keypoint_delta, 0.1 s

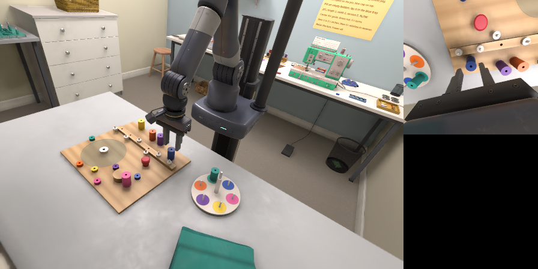R -40 470 572, 1 100 1, -86 0 52, 40. Base. Camera 546, 8 58 81, 99 -14 0

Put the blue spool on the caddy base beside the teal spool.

R499512500 B500500500
